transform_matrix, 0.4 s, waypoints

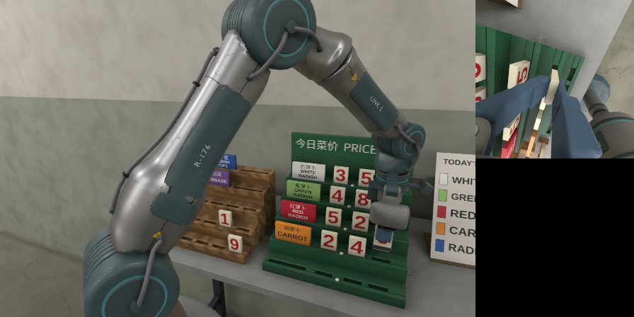R 480 -347 146, 6 1 -100, -100 1 -6, 11. Base. Camera -222 -318 593, 84 42 -35, 42 -90 -6
matrix: -0.011 -0.998 0.063 0.480 -1.000 0.012 0.008 -0.347 -0.009 -0.063 -0.998 0.146; gripper: 0.011
base: 0.000 0.000 0.000

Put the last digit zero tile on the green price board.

matrix: -0.012 -0.998 0.067 0.482 -1.000 0.012 -0.001 -0.349 0.000 -0.067 -0.998 0.126; gripper: 0.000
